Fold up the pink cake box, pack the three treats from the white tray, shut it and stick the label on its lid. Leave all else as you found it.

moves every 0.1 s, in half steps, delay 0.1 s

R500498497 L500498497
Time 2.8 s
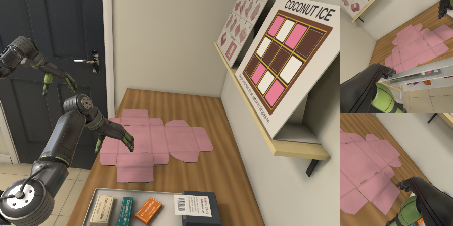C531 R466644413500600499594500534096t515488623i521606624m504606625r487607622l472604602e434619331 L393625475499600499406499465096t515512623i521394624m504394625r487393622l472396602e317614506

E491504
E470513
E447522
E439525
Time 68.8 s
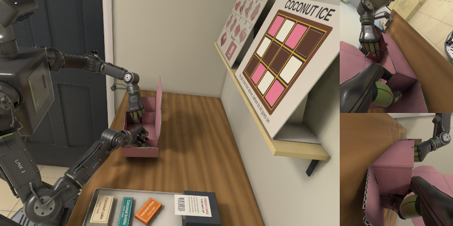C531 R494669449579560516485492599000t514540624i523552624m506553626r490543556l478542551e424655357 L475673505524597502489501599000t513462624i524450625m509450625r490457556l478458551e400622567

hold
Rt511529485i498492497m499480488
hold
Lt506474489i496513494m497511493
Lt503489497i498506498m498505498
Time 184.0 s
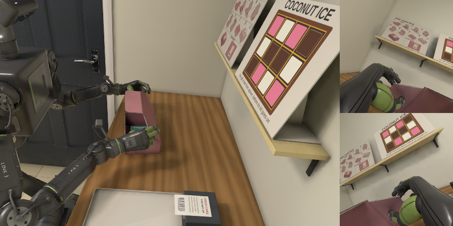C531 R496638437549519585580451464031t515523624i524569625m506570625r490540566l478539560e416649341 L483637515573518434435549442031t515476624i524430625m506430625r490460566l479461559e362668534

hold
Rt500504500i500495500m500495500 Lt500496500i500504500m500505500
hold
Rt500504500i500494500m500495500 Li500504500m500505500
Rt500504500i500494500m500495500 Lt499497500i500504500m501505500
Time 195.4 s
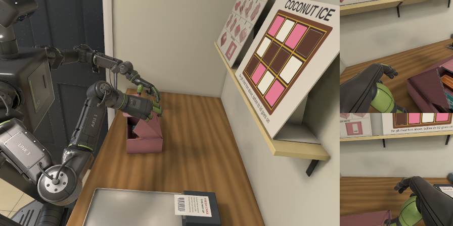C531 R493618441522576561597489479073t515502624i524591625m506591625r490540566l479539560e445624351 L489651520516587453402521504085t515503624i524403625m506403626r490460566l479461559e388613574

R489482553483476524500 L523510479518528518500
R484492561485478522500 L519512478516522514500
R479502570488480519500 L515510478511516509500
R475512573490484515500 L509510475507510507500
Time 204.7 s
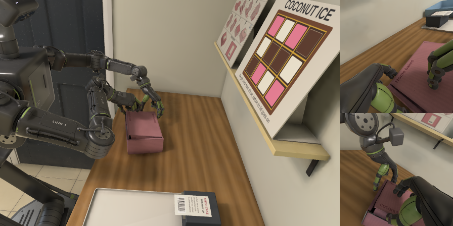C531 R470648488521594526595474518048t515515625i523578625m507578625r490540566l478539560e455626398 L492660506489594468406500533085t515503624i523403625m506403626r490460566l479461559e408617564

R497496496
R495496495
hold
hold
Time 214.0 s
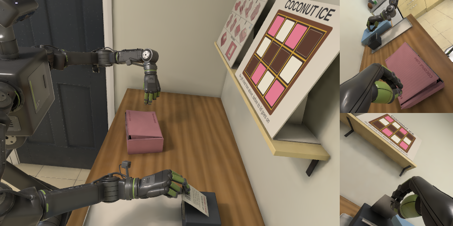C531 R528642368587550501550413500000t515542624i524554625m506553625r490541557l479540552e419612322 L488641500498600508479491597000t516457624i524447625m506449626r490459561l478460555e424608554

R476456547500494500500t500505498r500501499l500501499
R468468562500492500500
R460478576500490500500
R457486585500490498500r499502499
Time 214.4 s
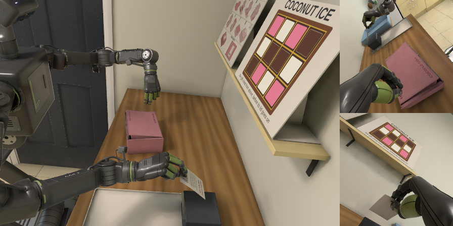C531 R524632377587550504550413502000t515542624i524554625m506553625r490542556l478541551e419608321 L488641500498600508479491597000t516457624i524447625m506449626r490459561l478460555e424608554

R454492591500488498500
R451494597500488500500e533510522
R451494597500488500500
R451496597500488500500
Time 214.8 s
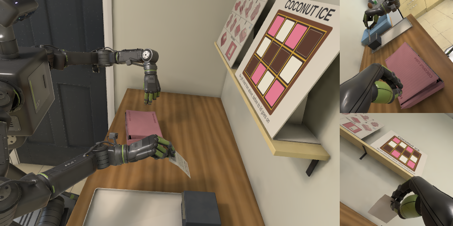C531 R514630396586549512549413506000t515542624i524553625m506553625r490543556l478541551e423611324 L488641500498600508479491597000t516457624i524447625m506449626r490459561l478460555e424608554

R451500597500490500500
R451500597500490500500e549526546
R453500597500490500500e552526555
R454502595500492500500e551530561
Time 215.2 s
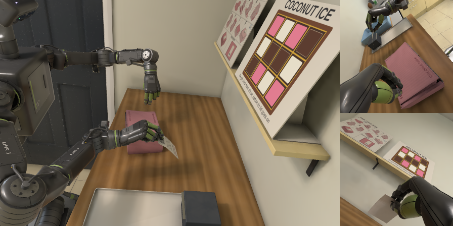C531 R504630417585549518548413510000t515542624i524553625m506553625r490543556l478541551e433616332 L488641500498600508479491597000t516457624i524447625m506449626r490459561l478460555e424608554

R456504593500494500500e550534571
R456506593e548536581
R458508591500496500500e542538586
R460510592e537538591
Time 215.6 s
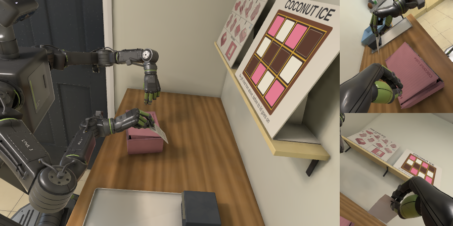C531 R495631438584549522548413512000t515542624i524553625m506553625r490543556l478541551e443623347 L488640500498600508479491597000t516457624i524447625m506449626r490459561l478460555e424608554

R460510590e530536595
R460510592e524536600
R460510590500498500500e516532599
R461510586e510526596
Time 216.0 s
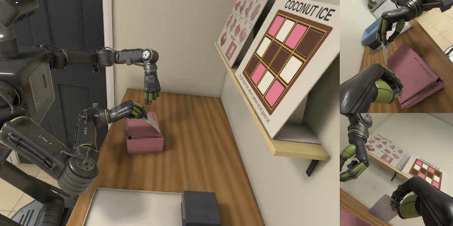C531 R487634458584549523548413512000t515542624i524553625m506553625r490543556l478541551e450631368 L488640500498600508479491597000t516457624i524447625m506449626r490459561l478460555e424608554

R473506557
R487500523
R498498500
Rt499505498 L499498496
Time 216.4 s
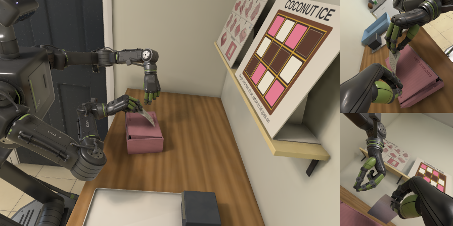C531 R481636471584549524548413513000t515542624i524553625m506553625r490543556l478541551e451635382 L488641501498600508479492597000t516457624i524447625m506449626r490459561l478460555e424608554

hold
hold
hold
R499498496
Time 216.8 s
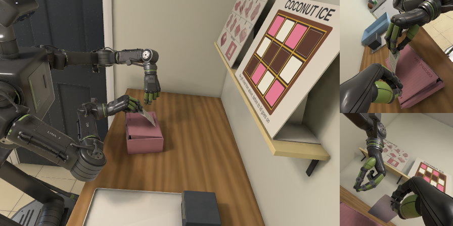C531 R481636470584549524548413513000t515541623i524553625m506553625r490543556l478541551e451635382 L488641500498600508479492597000t516457624i524447625m506449626r490459561l478460555e424608554

hold
hold
hold
R498516498
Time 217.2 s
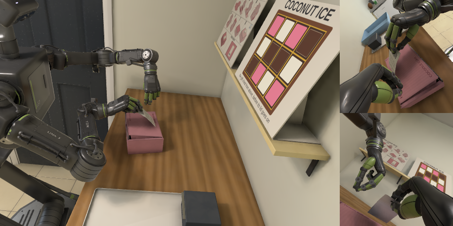C531 R481636470584549524548413513000t515541623i524553625m506553625r490543556l478541551e451635382 L488641501498600508479492597000t516457624i524447625m506449626r490459561l478460555e424608554

R500532498 L499498494
R498534498 L502500484e507496493
R494530497 L503504474e511494489
R492524497 L504506466
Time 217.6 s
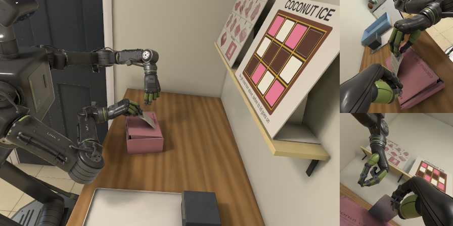C531 R481641470584549524548413513000t515541623i524553625m506553625r490543556l478541551e449638381 L488641499498600508479492597000t516457624i524447625m506449626r490459561l478460555e424608553

R492520497 L505506460
R492516497 L508506457
R492516497 L508510457
R492516497e498502502 L508512457
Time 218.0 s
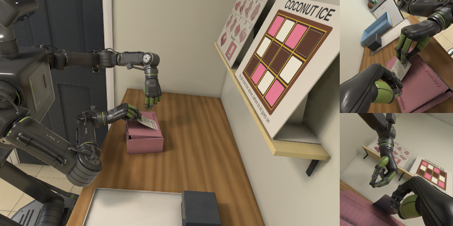C531 R480647470584549524548413513000t515541623i524553625m506553625r490543556l478541551e447641381 L490643491498600508479491597000t516457624i524447625m506449626r490459561l478460555e428609548

R492516497 L508512457
R494514497 L508512457
R494514497 L506512456
R494514497 L505512458
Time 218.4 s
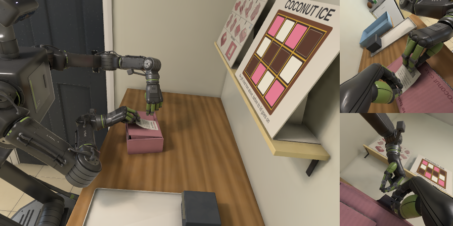C531 R479650470584549524548413513000t515541623i524553625m506553625r490543556l478541551e447641381 L492646483498600508479491597000t516457624i524447625m506449626r490459561l478460555e431610544

R492514497 L507514461
L503520474
L499524490
R498500500 L498526500
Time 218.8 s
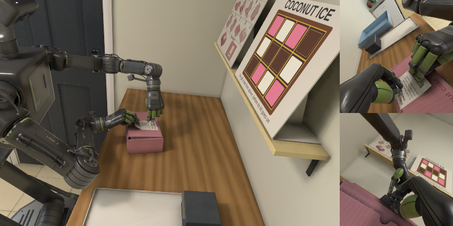C531 R478653469584549524548413513000t515542623i524553625m506553625r490543556l478541551e446643381 L494650475498600508479491597000t516457624i524447625m506449626r490459561l478460555e434611539

L498526500
L498522500
L498520500
L498524502
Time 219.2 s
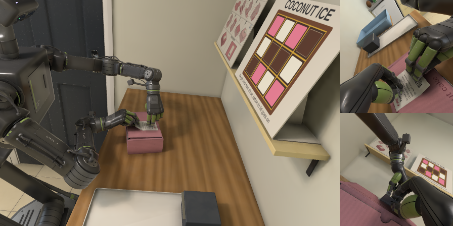C531 R478653469583550524548413513000t515541623i524553625m506553625r490543556l478541551e446643381 L494655475498600508479492597000t515457624i524448625m506449626r490459561l478460555e434614539

Rt499506498 L498526504
Rt499508498i500499500m500498499 L499526504t501490497i499501500m500504498
Lt501485495i499503499m500506497r500499498l501500498
Rt499509497 Lr500499497l501499498
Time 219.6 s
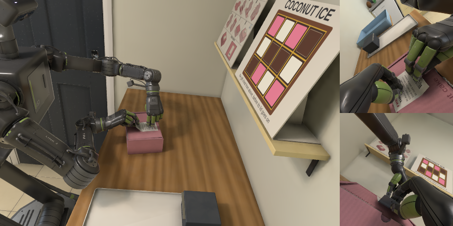C531 R478653469583550524548413513000t514539624i523552625m506552625r490543556l478541551e446643381 L494656474499600507479493597000t515457624i523449624m506450625r490459561l478460555e434615539

Rt500509497i499498499 Lt501485494l501499498
R498494498500500502500i499497499m499497499 Lr500499497l500499498
R502492498496500520500
R504490501489500539500e514482502
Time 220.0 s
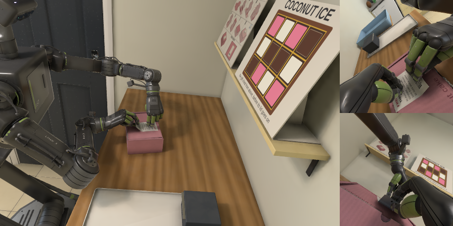C531 R478653469583550524548414513000t514540624i523553625m506553625r490543556l478541551e446643381 L494656474499600507479492597000t515457624i523449624m507451625r490458558l479459553e434615538

R506490501486500549500e518476504
R506492501486500551500e515478508
R508494501486500551500e515478512
R508496501486500551500e516476514
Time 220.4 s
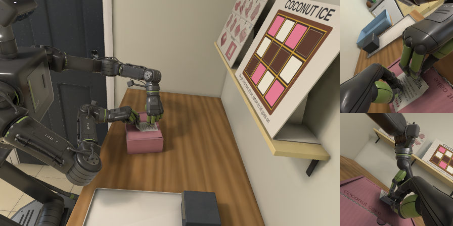C531 R478653469562576518574435520000t514541624i523553625m506553625r490543556l478541551e448639381 L494656474499600508479492597000t515457624i523449624m507451625r490458557l478458552e434615538

R508498501485500553500e516478518
R508500501488500549500e514480520
R504502501492500531500
hold
